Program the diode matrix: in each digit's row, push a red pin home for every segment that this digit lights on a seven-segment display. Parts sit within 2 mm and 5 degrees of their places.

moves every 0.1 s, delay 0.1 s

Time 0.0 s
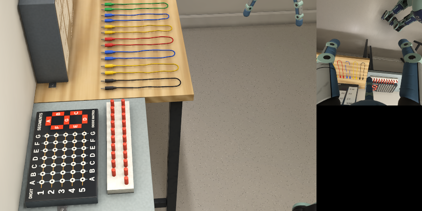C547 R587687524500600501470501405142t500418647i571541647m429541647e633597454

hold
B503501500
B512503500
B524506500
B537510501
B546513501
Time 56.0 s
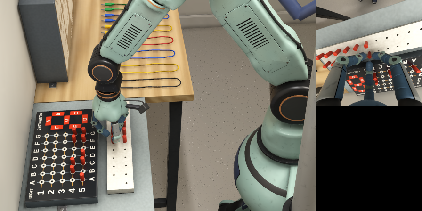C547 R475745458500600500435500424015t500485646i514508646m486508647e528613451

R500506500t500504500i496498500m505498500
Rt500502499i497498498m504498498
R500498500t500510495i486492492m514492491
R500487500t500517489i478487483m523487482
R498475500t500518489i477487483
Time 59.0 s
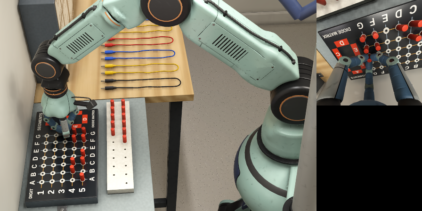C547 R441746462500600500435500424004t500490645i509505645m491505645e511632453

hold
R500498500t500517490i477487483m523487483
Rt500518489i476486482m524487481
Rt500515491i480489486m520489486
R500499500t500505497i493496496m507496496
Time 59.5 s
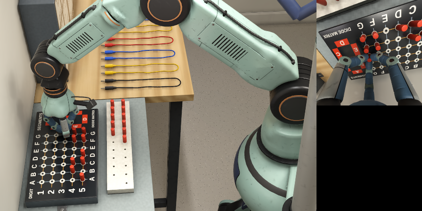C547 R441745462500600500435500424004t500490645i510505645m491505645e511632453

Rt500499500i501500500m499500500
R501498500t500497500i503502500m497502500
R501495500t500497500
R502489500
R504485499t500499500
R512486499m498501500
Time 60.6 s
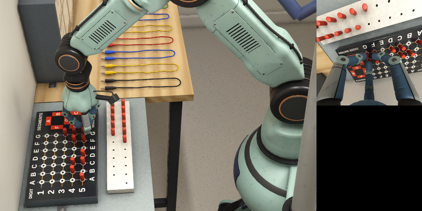C547 R459739461499600500435500424016t500484646i514508646m486508646e521620452

R548507495
R545507495
R535505497
R523503499
R510502499
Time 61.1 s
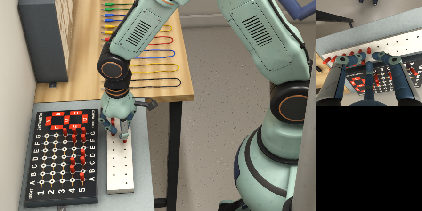C547 R482742458499600500435500424017t500483646i514508646m485508646e533610451

hold
R500500500
hold
hold
hold
R500509500t500504500i496498500m504498500
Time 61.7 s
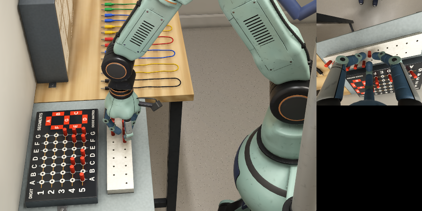C547 R483743458500600500435500424017t500483646i514508646m485508646e534610451

R500516500
R499513500t500504500
R500505500t500504500i496498500m504498500
R500502500t500502499i497498498m503498498
R500500500t500511494i486492491m514492491
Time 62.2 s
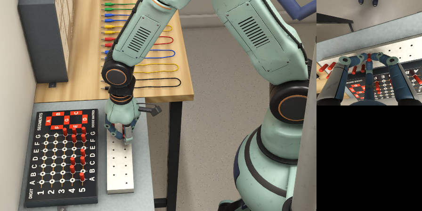C547 R483748458500600500435500424008t500487647i510506647m489506647e530612451

R500494500t500518489i477486483m523486483
R500487500t500520488i476486481m525486481
R499485499t500520488i475486481m525486481
R496486498
R488490495
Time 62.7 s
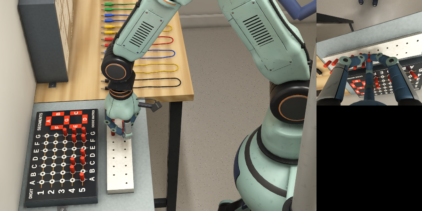C547 R483743458500600500435500424004t500489645i508505645m491505645e533610451

R478493492
R468497488
R459499484
R455501482
R453501482
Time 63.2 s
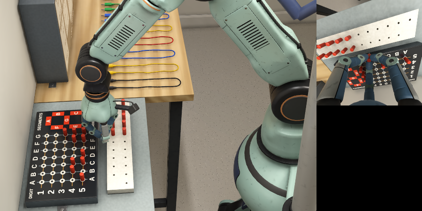C547 R466740452500600500435500424004t500489645i508505645m491505645e528614448

R454502482i477486482
R457503483
R468502487
R480501492
R490500497
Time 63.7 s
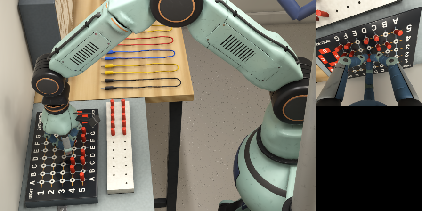C547 R445741443501600500435501424004t500489645i508505645m491505645e515626444

hold
hold
hold
hold
R500502500
R499504499
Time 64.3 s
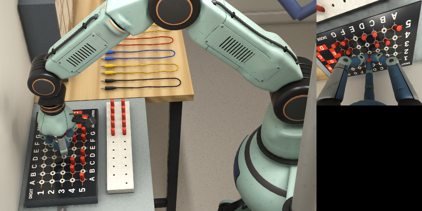C547 R443741443500600500435500424004t500489645i508505645m491505645e513627444

R499506499
R500508500
R500511500
R500514500
R500513500
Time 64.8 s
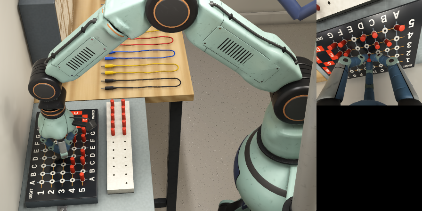C547 R443744443500600500435500424004t500489645i508505645m491505645e512629444

R500510500
R500505500t500520487i476485481m524485481
R500499500i474485479m526485479
R500498500
Rt500521487
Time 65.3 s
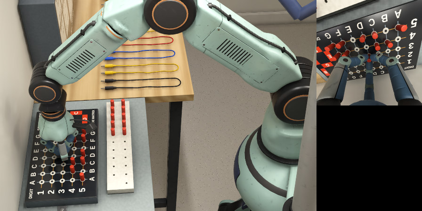C547 R443746442500600500435500424004t500490645i508505645m491505645e511630444

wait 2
R500500500t500511494i486492491m514491491
Rt500500499i499500500m501500500
R500498500t500498500i502501500m498501500
R501495501t500497500i502501500m498501500
R505486504m499501499
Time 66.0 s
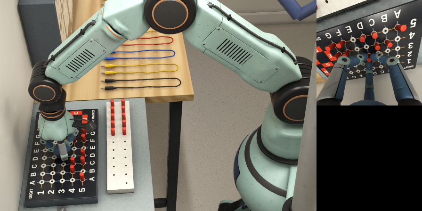C547 R443745443500600500435500424009t500487645i510506646m489506646e512629444

R511479507
R521483514i501501500m499501500
R529492520t500498501i503501501m497501501
R537499526i503502501m497501501
R541504528t500497501i503501501m497501501
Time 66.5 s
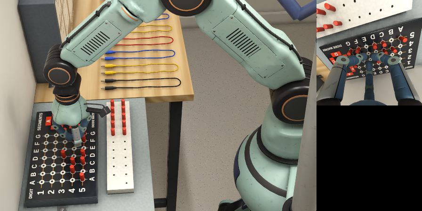C547 R453738450499600500435500424013t500485646i512507646m488508645e519621446

R543508529i502501501m498501501
R539510527
R529509521
R519506514
R509503506i501500500
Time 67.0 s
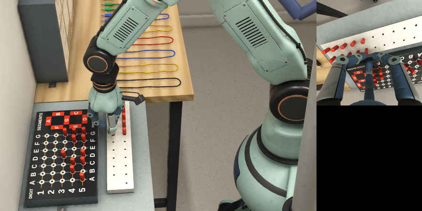C547 R473742464499600500435499424018t500483646i514508647m485508646e528614453

hold
hold
hold
R499508500t500504500i495498500m504498500
R499516500
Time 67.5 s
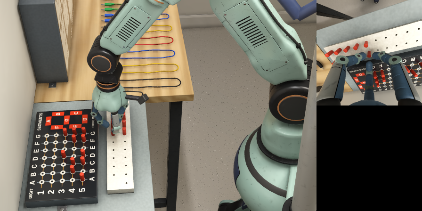C547 R475743464500600500435500424018t500483646i515508647m485508646e529613454

R499513500t500504500i495498500m504498500
R500506500t500504500i496497500m504497500
Rt500502499i497498498m503498498
R501498500t500509495i487492492m513492492
R500487500t500517490i478487484m522488484
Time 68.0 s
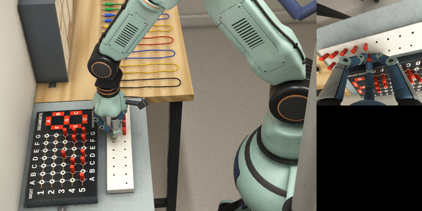C547 R474747464500600500435500424008t500487646i510506647m490506646e526616454

R498475499t500518489i477487483m522487483
R491474492t500518489i477487482m523487483
R482481483
R471490473t500518489i477486482m523487483
R463498466t500519489m524486482
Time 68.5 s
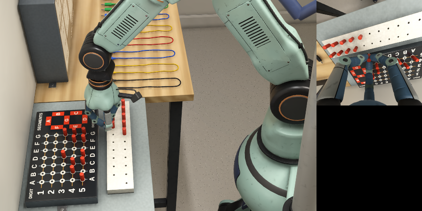C547 R469737459500600500435500424004t500489645i508505645m491505645e530612452

R459503462t500519488i476486481
R460506464
R465507468
R472508473
R480507482
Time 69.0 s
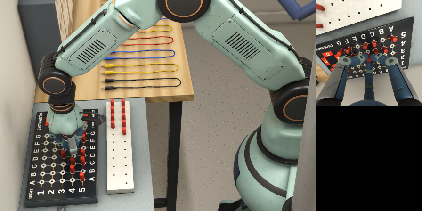C547 R448739440500600500435501424004t500489645i508505645m491505645e518622443

R488505489t500520488i476485480m524486481
R495502495
hold
R500500500
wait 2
R500502500
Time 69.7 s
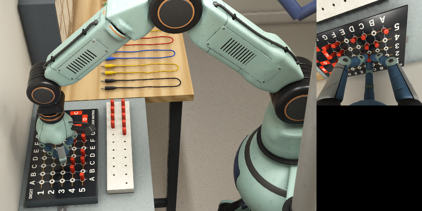C547 R444741436500600500435500424004t500489645i508505645m491505645e514627441

R499504499
R499506499
R499508500
R500511500
R500514500
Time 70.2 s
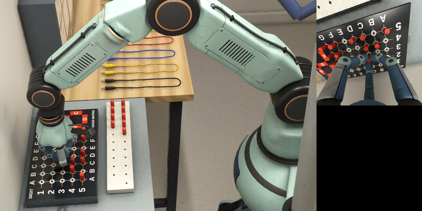C547 R443743436500600500435500424004t500489645i508505645m491505645e512628441

R500514500
R500512500m525485480
R500505500t500521487i474485479m526485480
R500499500i473484478m526485479
R500498500
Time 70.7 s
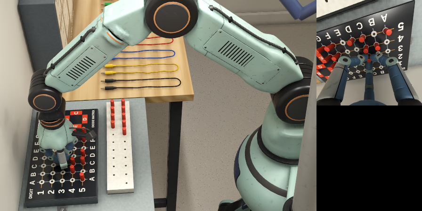C547 R443746436500600500435500424004t500489645i508505645m492505645e511630440

Rm527484478
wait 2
Rt500511494i485491491m514492491
R500500500t500501500i499500500m501500500
R500498500t500498500i502501500m498501500
R500496501t500497500i502501500m498501500
R502490502
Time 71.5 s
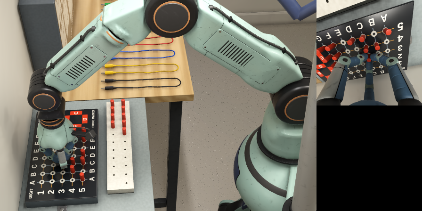C547 R443745436500600500435500424008t500487646i510506646m490506646e512629441

R507485505
R519486514t500500499i501501499m499501500
R531490523t500499500i503501500m497501500
R538495529t500498501i504502501m497502501
R540500530
